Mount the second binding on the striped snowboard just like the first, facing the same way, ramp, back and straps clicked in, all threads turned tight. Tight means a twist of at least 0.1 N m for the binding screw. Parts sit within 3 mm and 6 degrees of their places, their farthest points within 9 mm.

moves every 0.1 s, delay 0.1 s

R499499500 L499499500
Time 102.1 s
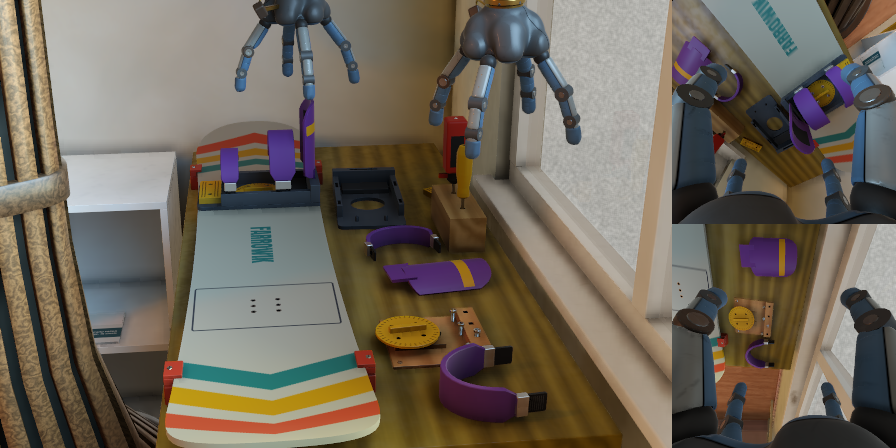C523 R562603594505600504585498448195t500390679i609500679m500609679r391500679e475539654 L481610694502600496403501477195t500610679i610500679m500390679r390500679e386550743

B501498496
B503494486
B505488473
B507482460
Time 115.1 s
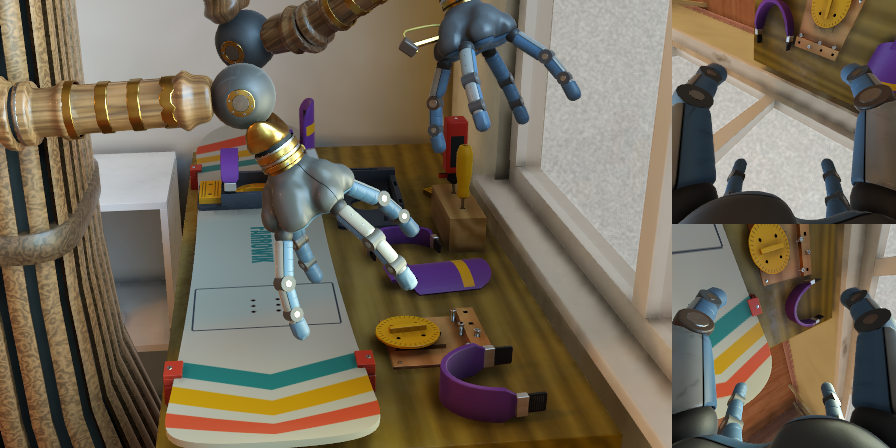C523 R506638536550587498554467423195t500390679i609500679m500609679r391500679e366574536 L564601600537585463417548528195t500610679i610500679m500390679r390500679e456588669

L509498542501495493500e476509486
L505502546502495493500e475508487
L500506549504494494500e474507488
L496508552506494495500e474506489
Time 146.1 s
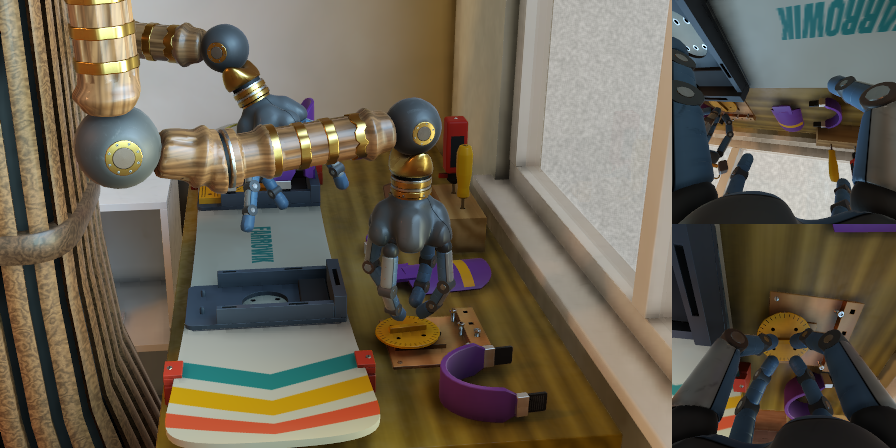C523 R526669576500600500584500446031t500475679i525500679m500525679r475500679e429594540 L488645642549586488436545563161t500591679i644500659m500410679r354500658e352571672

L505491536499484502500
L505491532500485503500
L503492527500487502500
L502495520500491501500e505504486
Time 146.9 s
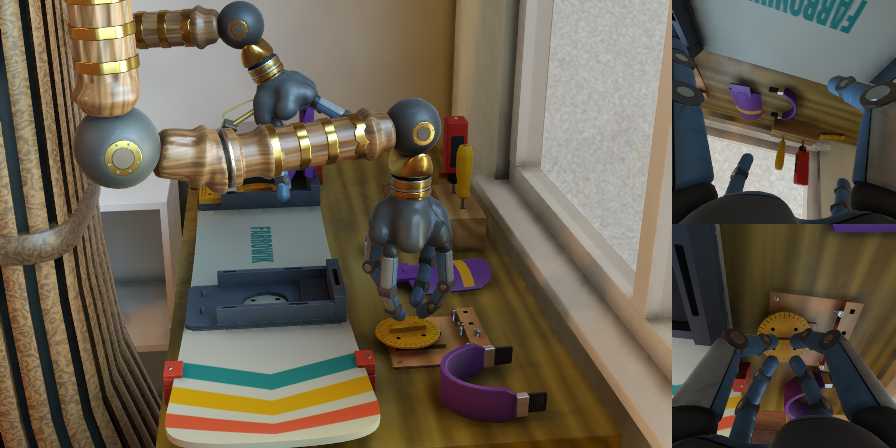C523 R526669576500600500584500446031t500475679i525500679m500525679r475500679e429594540 L491640661547588501419542541161t500591679i644500659m500410679r354500658e355573663

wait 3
L498499499
R500499500
L498500499
L499500499
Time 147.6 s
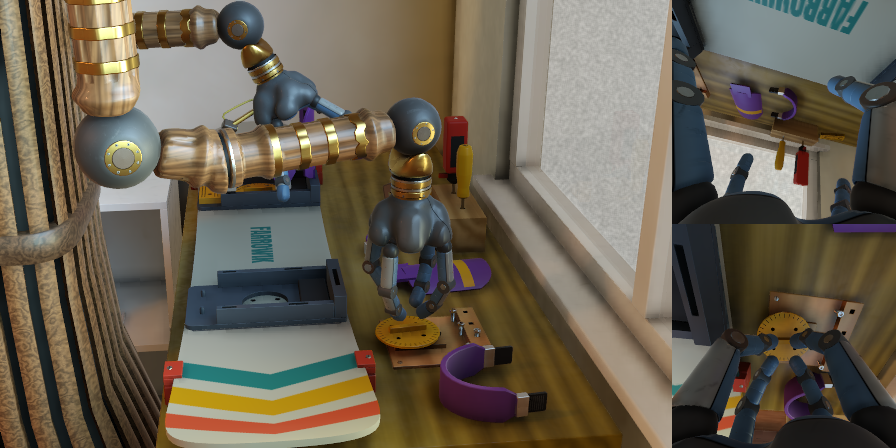C523 R527669576500600500584500446031t500475679i525500679m500525679r475500679e429594540 L491640661547588501419542541161t500591679i644500659m500410679r354500658e354573663

hold
hold
R499504500
R499509499500501499500
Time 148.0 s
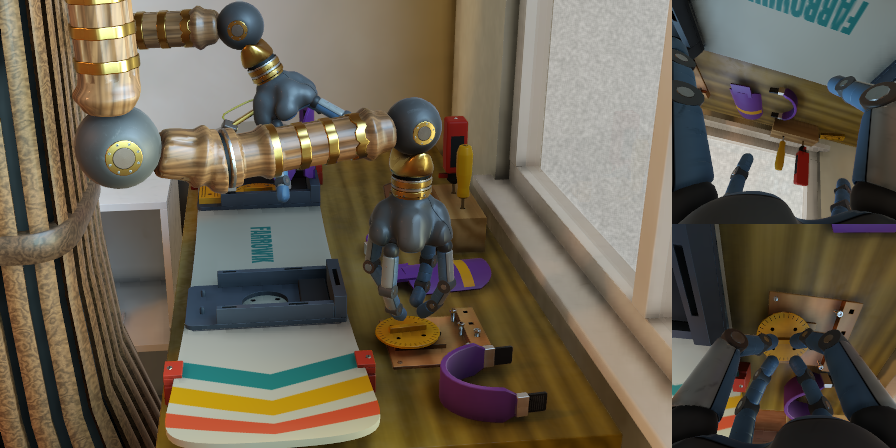C523 R527670576500600500584500446031t500475679i525500679m500525679r475500679e429594540 L491640660547588501419542541161t500591679i644500659m500410679r354500658e354573663

R499513499
R499514500
R499512500
R499510499
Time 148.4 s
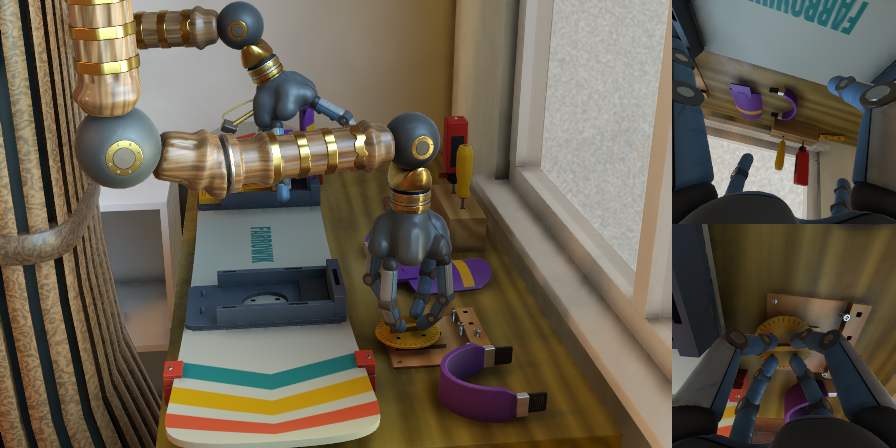C523 R527676576500600500584499445031t500475679i525500679m500525679r475500679e429594540 L491640660547588501419542541161t500591679i644500659m500410679r354500658e354573663

R499507499
R499505500
Rt500505500i495500500m500495500r505500500
hold
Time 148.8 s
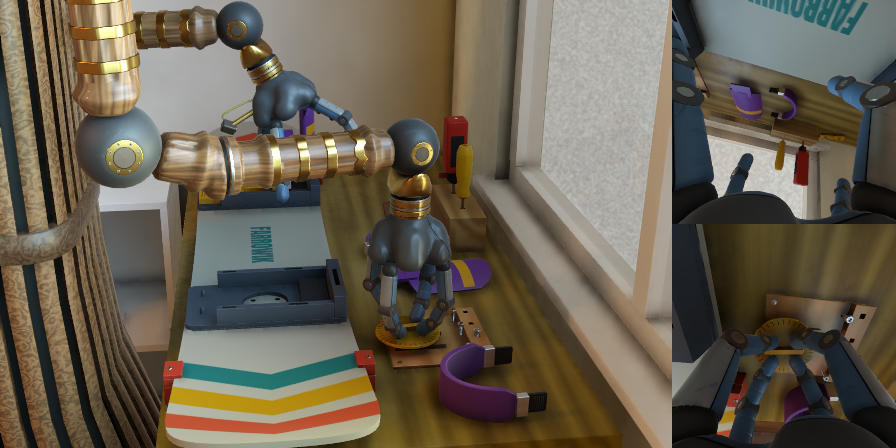C523 R527677576501600500584499445025t500478679i523500679m500523679r477500679e429594540 L491640660547588501419543541161t500591679i644500659m500410679r354500658e354573663

R499505499t500505500i495500500m500495500r505500500
Rt500504500i495500500m500495500r505500500
Rt500504500i495500500m500495500r500501500
Rt500499500i495500500m500500499
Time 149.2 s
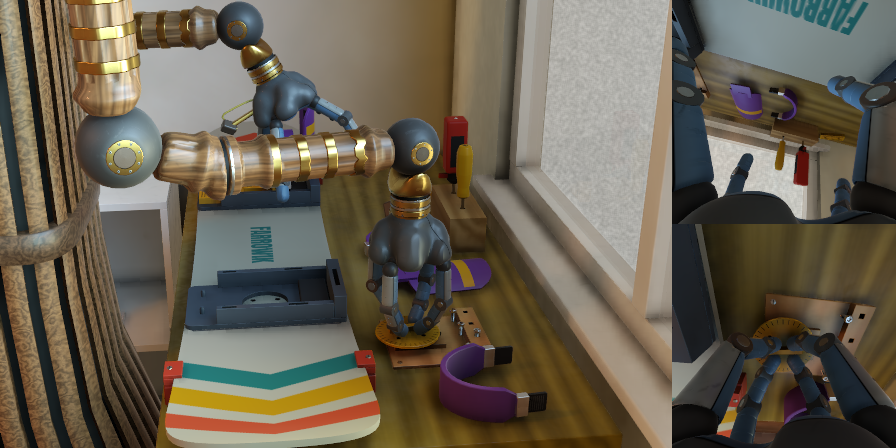C523 R527677576501600500584499445017t500482679i518500679m499519679r479500679e429594540 L491640660547588501419543541161t500591679i644500659m500410679r354500658e354573663

Rt500502499i496500498m500496498r505500498
Rt500506496i491501494m501490494r512500494
Rt500511494i487501491m501483491r518499491
Ri485501491m501483491r517499491
Ri486501492r515499492
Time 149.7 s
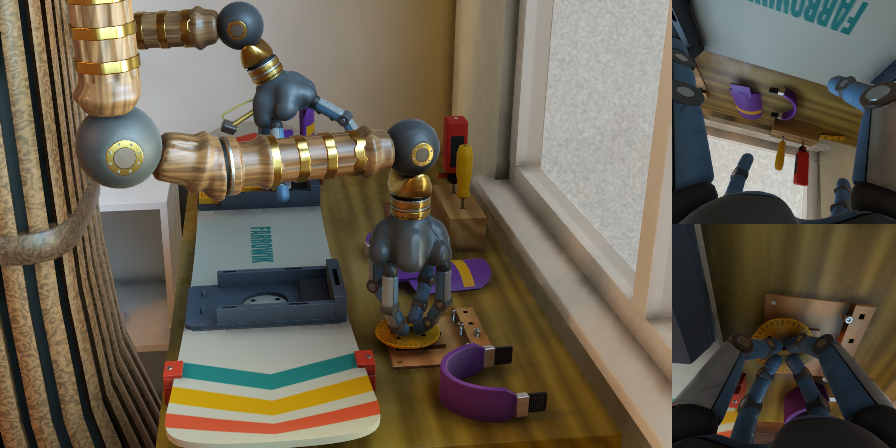C523 R527677576501600500584499445014t500484677i516499677m499517678r483501677e429594540 L491640660547588501419542541161t500591679i644500659m500410679r354500658e354573663

Rm501485492
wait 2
R498502499 Lt500495500i502500498m500506500
R498501499
R499497499r515497492 Lm500506500
R499493499 Lt500498500m500504500
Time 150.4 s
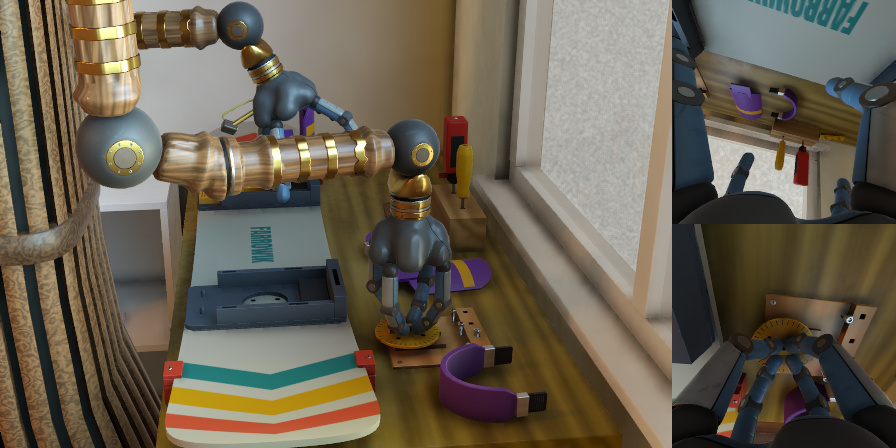C523 R527677576501600500584499445013t500484677i516499677m499517678r482501678e429594540 L491640660547588501419542541152t500586679i643500660m500414679r354500658e354573663

R499491500i487503493m502486492
R499492500 Lt500498500
R499494500 Lt500499500m500504500
Lt500493500i500500499m500512500r504500503
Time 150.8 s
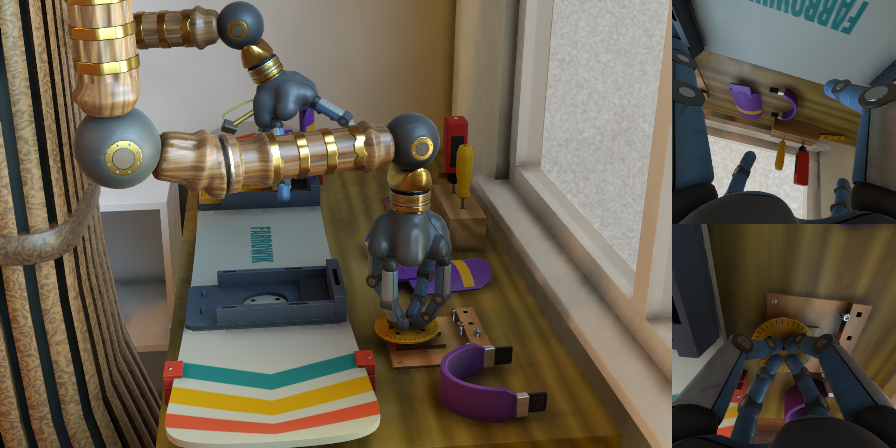C523 R527674576501600500584499445013t500484677i516499677m499516677r482500678e429594540 L491640660547588501419542541147t500584679i643500660m500417679r354500658e354573663

Lt500499500i503500497m500501500r500500499
Li505500496m500496500r499500499
Lt500501500i505500495m500503500r497500498
R499493499 Lt500493500m500512500
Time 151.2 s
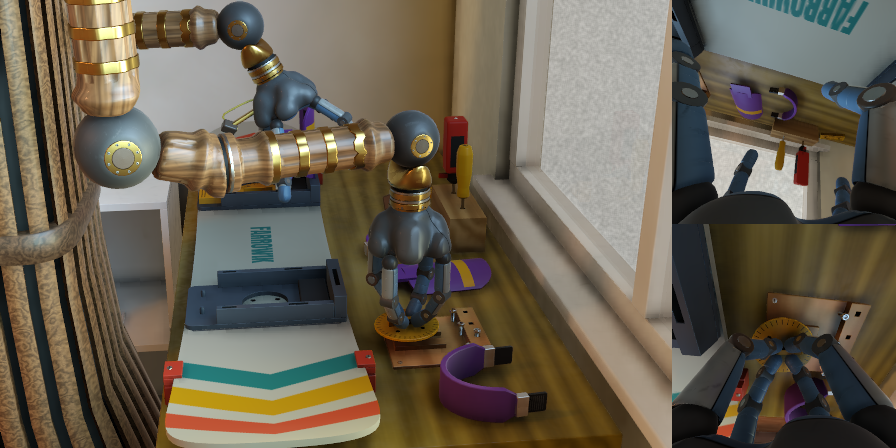C523 R527674576501600500584499445013t500484677i516499677m499516677r482500678e429594540 L491640660547588501419542541143t500583679i644500659m500420679r355500658e354573663

R499486499i487504493r515496492 Lt500487500
R498477500 Lt500488500m500512500
R497470501 Lm500512500
R490468502500501501500 Lt500491500m500512500
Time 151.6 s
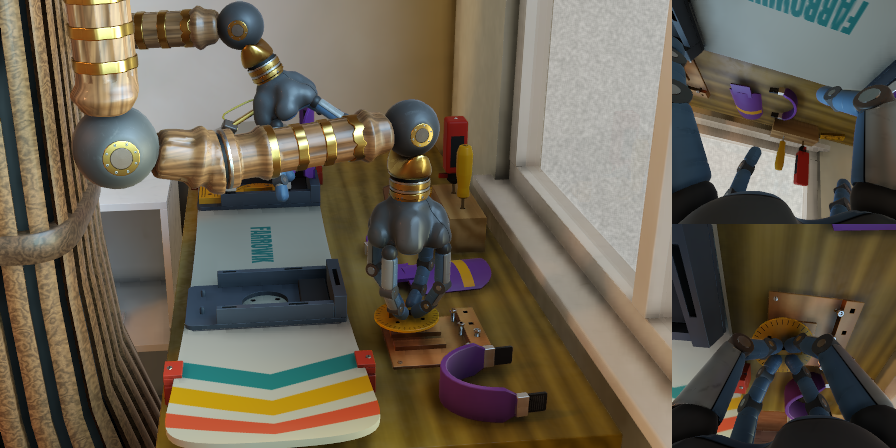C523 R526664576501600500584499445013t500483678i516499677m499516677r482500678e428594540 L491640660547588501419542541113t500569679i646500657m500437679r354500658e354573663

R482469503 Lt500489500m500511500
R471476506500502500500 Lt500488500m500505500
R461485508500502500500t499510495m503486493r515496491 Lt500493500m501500500
R454493509500502500500 Lt500495499i498500502m500509498r501500501
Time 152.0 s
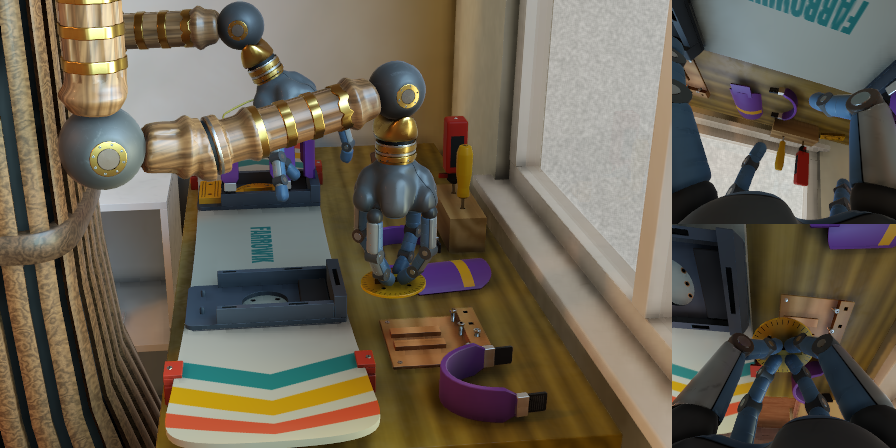C523 R514654579501600500582499443013t500483678i516499677m499517678r482500678e419593537 L491640660547588501419542541092t500557679i646500657m500445679r354500658e354573663

R450498510500503500500 Lt500498500i501500500m500502500r500500499
R448500511500503501500e466493482 Lt500496499i500500501m500505499r501500500
R447500511500503501500 Lt500488497i495500505m500513496r503500502
R449501511500503500500 Lt500499500i499500500m500501500r497500497
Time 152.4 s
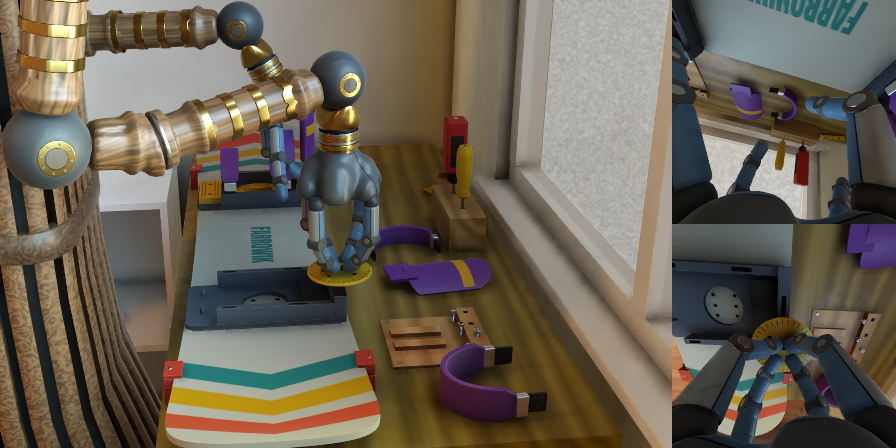C523 R495653584501600500580499440013t500484678i516499678m499517678r483500678e403590531 L491640660547588501419542541083t500553678i646500657m500450678r359500662e354573663

R451503510 Lt500502501m500495502r497500498
R458508509500502501500t499510494i487505492r515495491 Li505500496r497500497
R467514507 Li505500496r495500496
R478519504501501500500 Lr495500496
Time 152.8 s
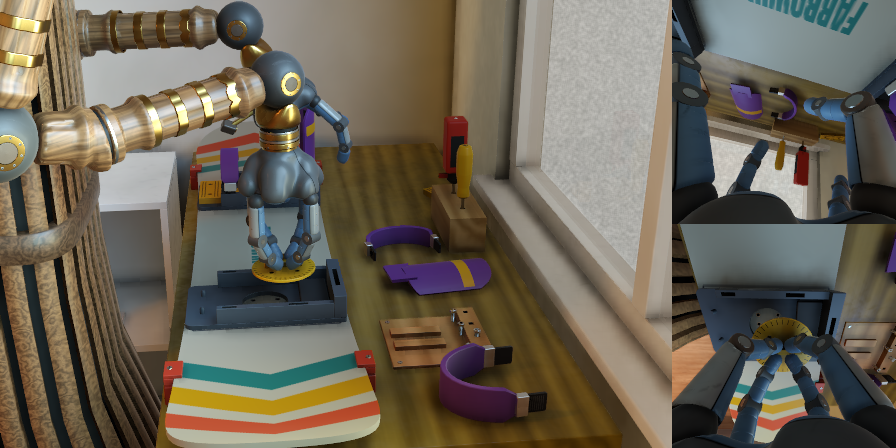C523 R473657590501600500578499437013t500484678i516499677m499517678r483500678e391586526 L491640660547588501419543541084t500552678i643500660m500449679r358500661e354573663

R488520503501501500500t499510495i487504493m504486492
R494518501
R499514500
R500509499
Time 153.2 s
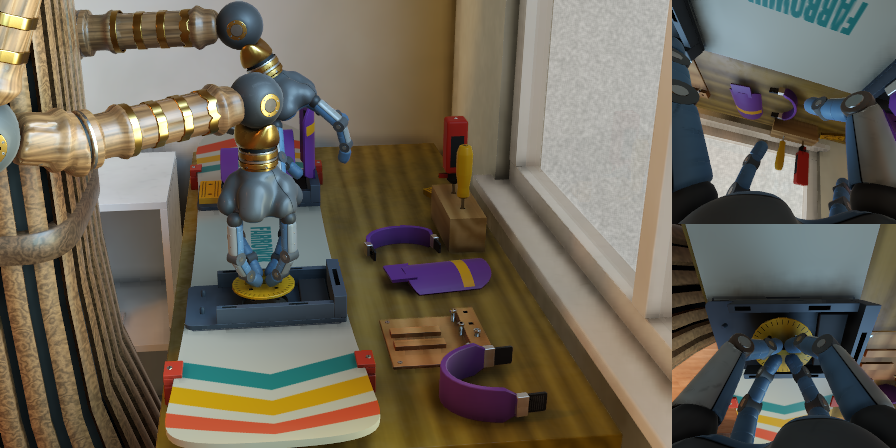C523 R470665591501600500577500436013t500484678i516499678m499517678r483500678e389585526 L491640660547588501419542541084t500552678i646500658m500448679r355500659e354573663

R500504500 Lr498500498
R500501500
Rt499510494r515494491
hold
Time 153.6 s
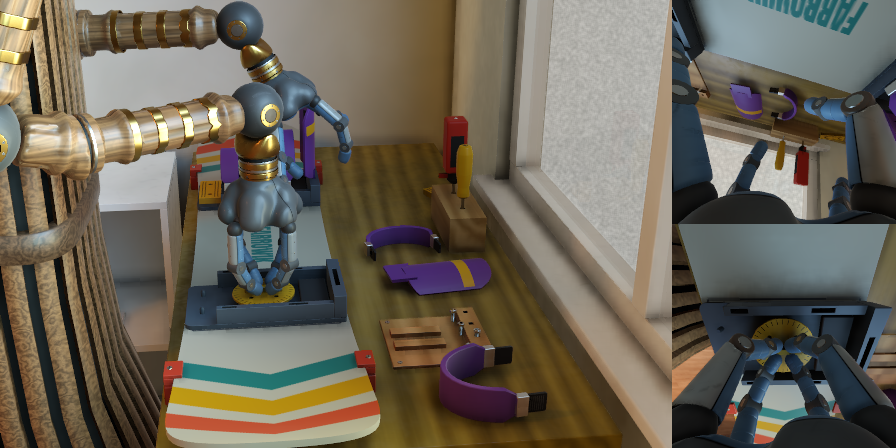C523 R470667591501600500577500436013t500484678i516499678m499517678r483500678e389585526 L491640660547588501419543541084t500552678i646500658m500448679r356500659e354573663

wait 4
L500500500
hold
hold
R500502499499500500500 Lt500498500m500503500r498500498
R501503499498500500500 Lt500492499m500509497
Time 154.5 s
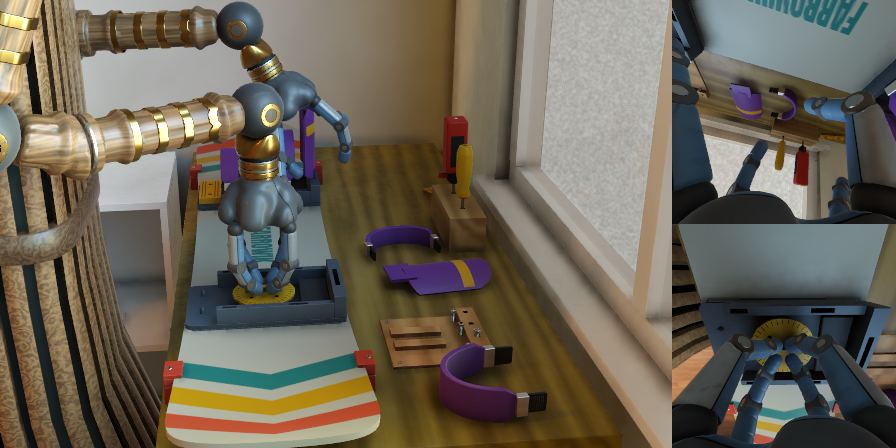C523 R470667591501600500577499436013t500484678i516499678m499517678r483500678e390586526 L491640660547588501419543541083t500552678i646500658m500449679r356500660e354573663

R501504500498500500500t499510494i487505492m505486491r515493491 Lt500498499m500502499
R501504500t499510494 Lt500495499i498500501m500508498r499500499
R501504499499500500500t499510494i487505493m505486492 Lt500495497i500500499m500504497r497500497
R501503499t499510494i488505493 Lt500492498i499500500m500510497r498500498
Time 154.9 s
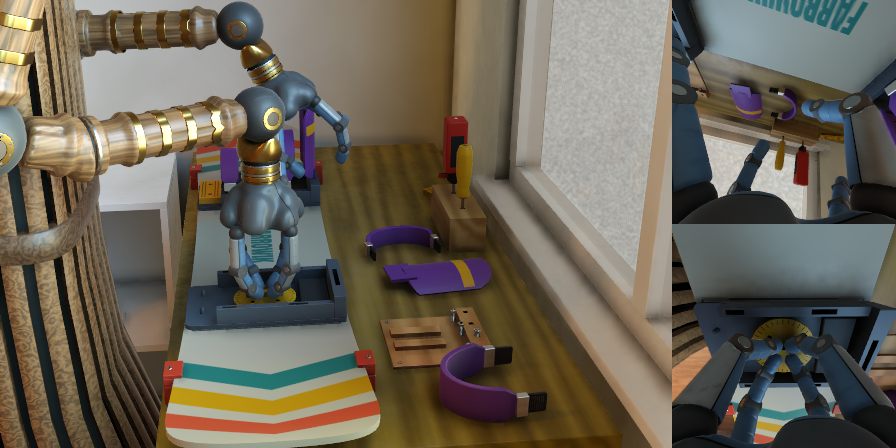C523 R471669590501600497577498436013t500484678i516499678m499517678r483499678e391586526 L491640660547588501419542541068t500545677i644500659m500457676r358500661e354573663

R500502500t499510494 Lt500487495i496500504m500517493r501500500
R500502499t499510494 Lt500499500i501500500m500501500r496500497
R500501499t499510494 Lt500496498i498500503m500506497r498500498
Rt499510494 Lt500505499i502500498m500491501r494500494
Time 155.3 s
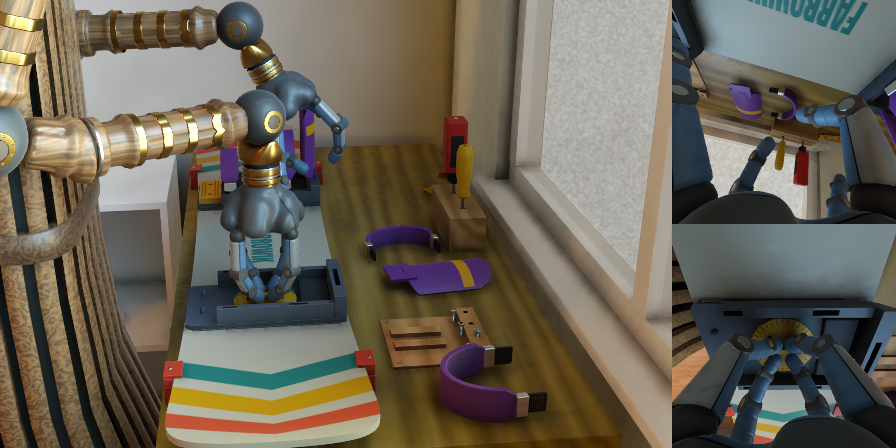C523 R471670591501600497577498436013t500483678i516499678m500516678r483499678e391586527 L491640661547588501419543541053t500538674i645500659m500465673r359500662e354573663

Rt499510494 Lt500500499i500500499m500500499r496500497
Rt499510494 Lt500495498i498500502m500508496r499500499
R500500499t499508496i490504495m504490494r511496494 Lt500499497i504500496m500498498r495500495
Rt500503499i497502498m501496498r504498498 Lt500500495m500498495
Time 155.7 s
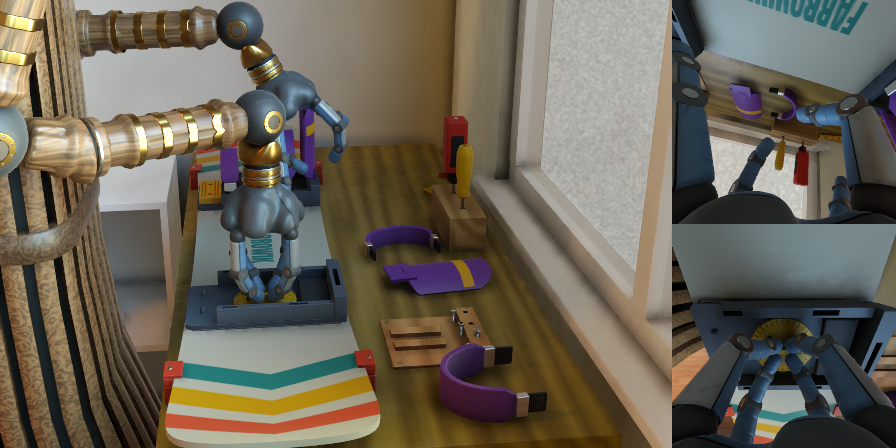C523 R471670591501600497577498436013t500483678i516499678m500517678r483499678e391586527 L491640661547588501419543541047t500535671i641500662m500468670r358500661e354573663

Rt500499500i501500500m500501500r499500500 Lt500499492m500496495
Rt500499500i501500500m500501500r499500500 Lm500501494
Rt500498500i502501500m500502500r498500500 Lt500498496m500502496
Rt500498500i502501500m501502500r498499500 Lt500500501i500500501m500502499r501500501
Rt500495500i506501500m501506500r495499500 Lt500496499i496500504m500509496r504500504
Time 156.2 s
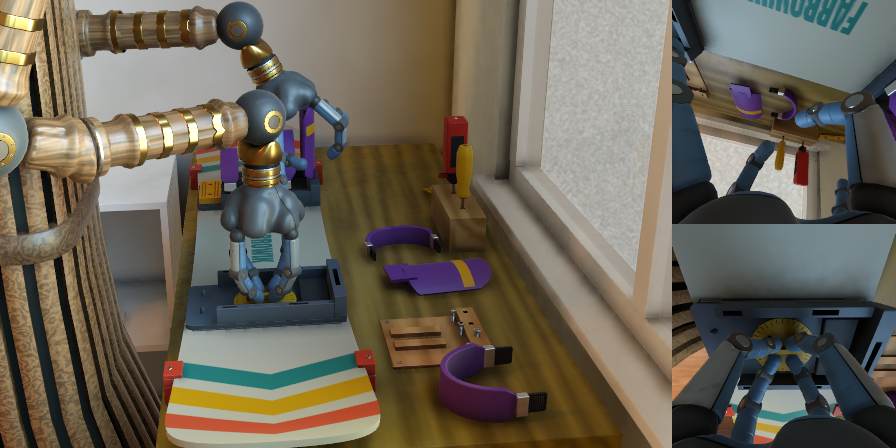C523 R471670591501600497577498436018t500481678i518498678m499519678r480500678e391586527 L491640660547588501419543541048t500534664i646500657m500466663r354500657e354573663

Rt500493500i507502500r495500500 Lt500499499i501500500m500501499r499500500
Rt500493501i506502501 Lt500500499i501500499m500499500r499500499
Rt500494501i503501501m500503501r498501501
Rt500495502 Li501500499
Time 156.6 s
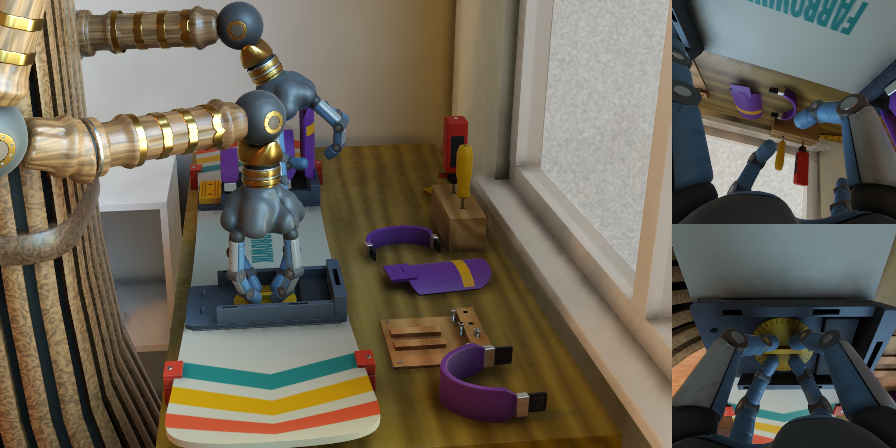C523 R471670590501600497577498436030t500474678i524500678m500524678r475500678e391586527 L491640660547588501419543541045t500533663i644500659m500468663r355500658e354573663

R500500500t500499501i499500500m500499500r501500500 Li503500497
R500499500t500505498i493500496m500492496r507500496
Rt500509496i487500493m500486493r513500493
R500499500t500500501i502500501m500503501r498500501
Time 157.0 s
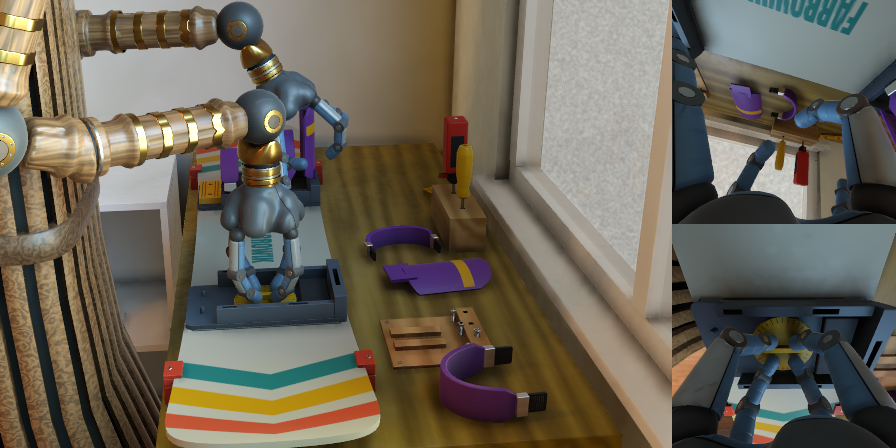C523 R471670590501600497577498436020t500478676i519500675m500518675r481500675e391586527 L491640660547588501419542541046t500533663i644500660m500468663r354500657e354573663

Ri507500504
Ri509500505
Ri504500502
Ri501500500
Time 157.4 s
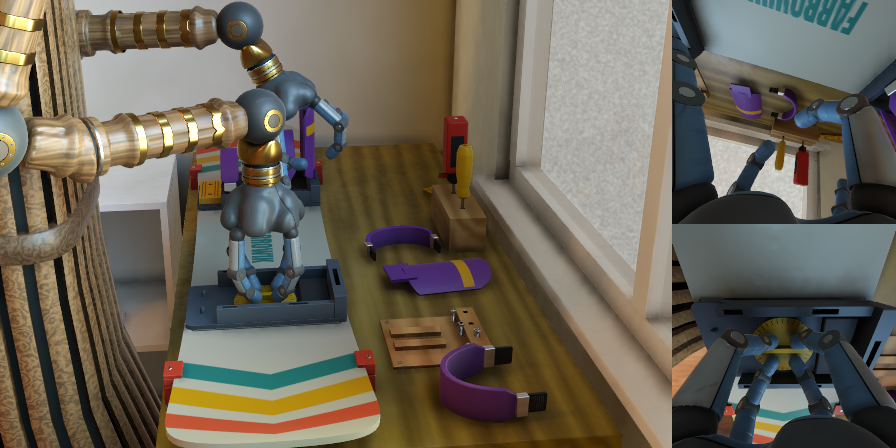C523 R471670590501600497577498436031t500474679i525500679m500525679r475500679e391586527 L491640660547588501419543541046t500533663i644500660m500468663r354500657e354573663

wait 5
R502495499 L507498497500500501500t500495499i502500498m500506500
R504489499501499499500 L515496494t500490499m500511500
R509484497502498497500 L524494491500499502500t500490500m500512500
R516479494502497495500 L532491488499499503500t500489500i503500497m500510500
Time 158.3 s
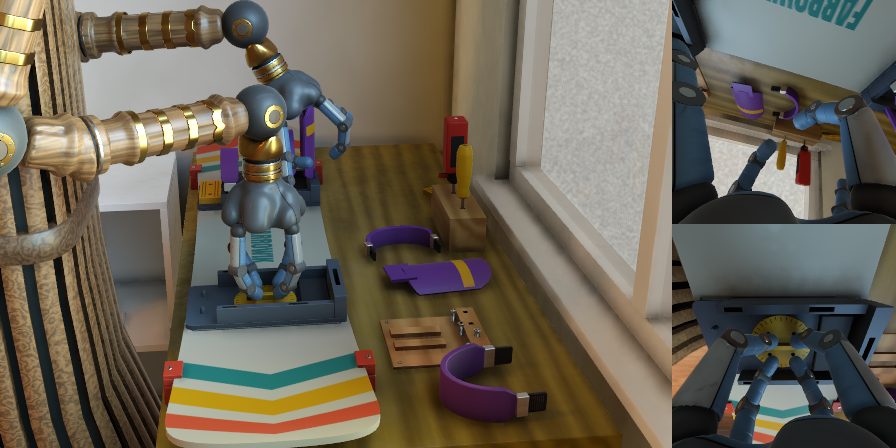C523 R473665590503600499578497438031t500474679i525500679m500525679r475500679e390586526 L497639658546589501419541541029t500525663i642500661m500476663r354500657e361577662

R525475491503496492500e498498491 L541489484499499504500t500495500
R532473489504495489500e498497488 L548488482499498505500t500495500
R536473487505494488500 L550487481499498505500t500497498i503500497m500505497r501500502
R539474486505493487500 L550487481499499505500t500498500i504500496m500501500r499500500
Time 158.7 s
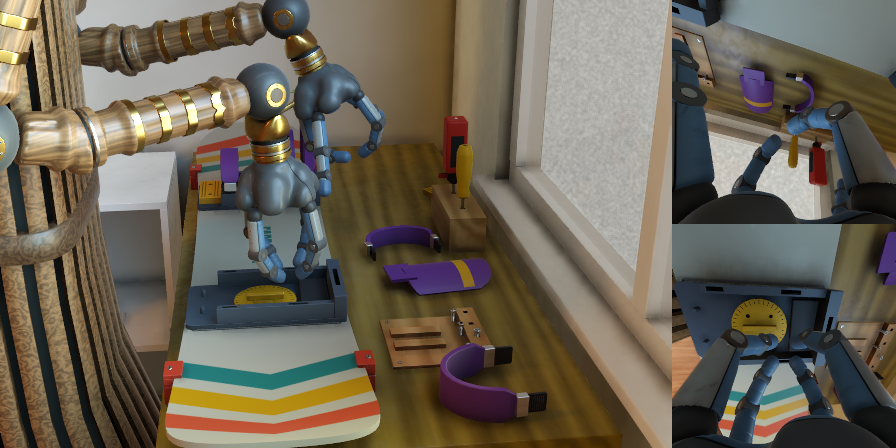C523 R484655586516599504581489442031t500474679i525500679m500525679r475500679e389585522 L514635651540591501415537538016t500518663i642500661m500482663r354500657e387589660

R539475484504493486500 L547488479499499505500i503500497
R538477482503494486500 L545489475499499505500i503500497
R536481478503494486500 L542492471499498505500i503500497
R533485473501494487500 L539494467499498505500i503500497
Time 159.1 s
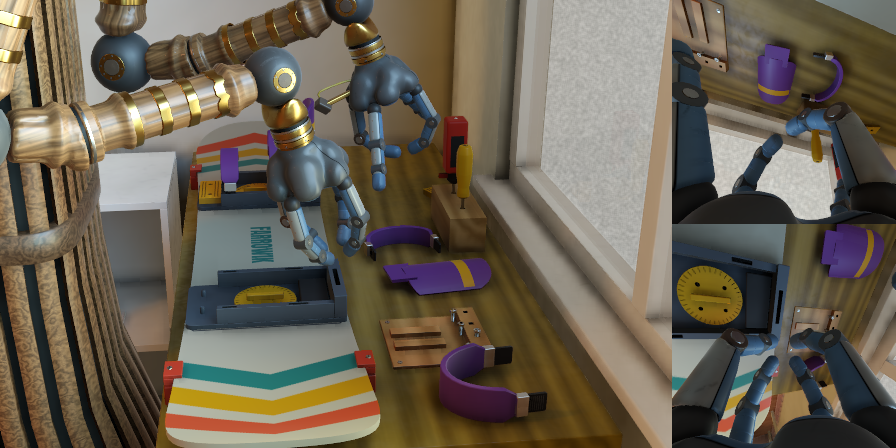C523 R503644578534593511583476450031t500475679i525500679m500525679r475500679e387583518 L534630639533594501412530536014t500517663i640500663m500483663r354500657e417594658

R529491466499494489500 L536496462499499505500i506500495
R526496461498494489500e495494485 L534498459499498506500
R524499457496494490500e495494483 L533499459498498506500i505500496
R519500456495494491500e495493485 L533499458498499505500i503500497
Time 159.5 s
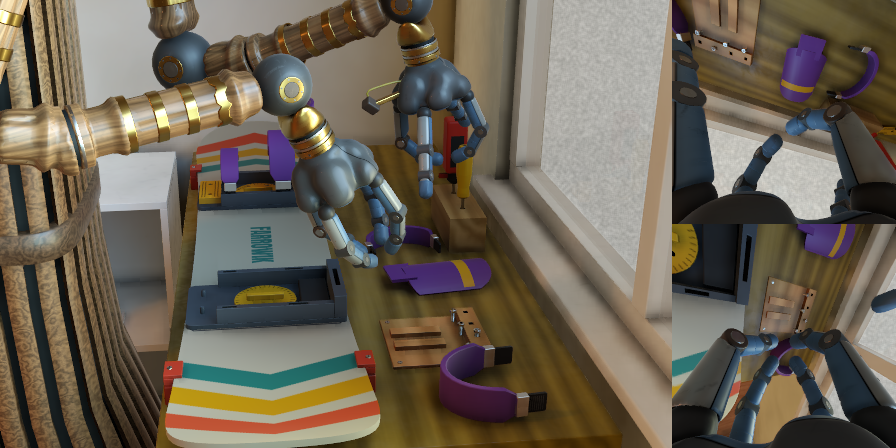C523 R517641559549586513582459461031t500475679i525500679m500525679r475500679e385581513 L551630619523597501408521533014t500517663i645500659m500483663r354500657e443592654

R511500458493495493500e493492485 L531502460499499505500
R501499460491496496500 L526505461499498505500
R488499461489496499500 L518513464498498505500
R478499463487496502500 L510521467498499504500
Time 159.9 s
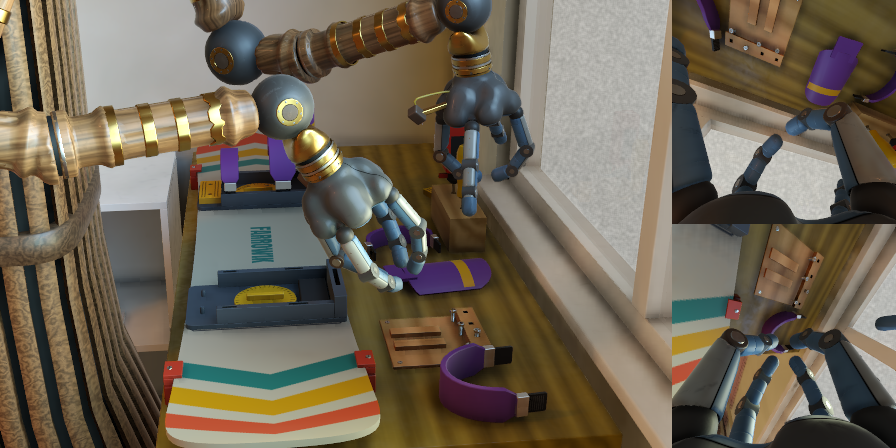C523 R519641542553585507582451471031t500475679i525500679m500525679r475500679e380577506 L562632603515599502406514530014t500517663i646500658m500483663r354500657e462585648

R474499468487497503500 L500530470498499504500
R476499475489498504500 L493538471498498504500
R481500482491498504500 L489543473498498504500
R487500489494499502500 L488544474498499504500
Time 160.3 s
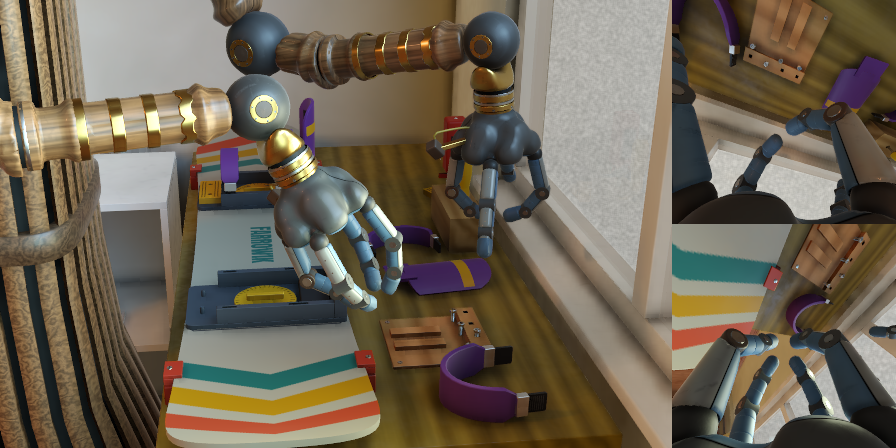C523 R507641528547588494587452485031t500475679i525500679m500525679r475500679e374571502 L560649587507600501404506527014t500517663i646500657m500483663r354500657e468582642

R493500495497500501500 L488545475499499504500
L488543478499499503500
L490538483498499502500
L492533488498499501500
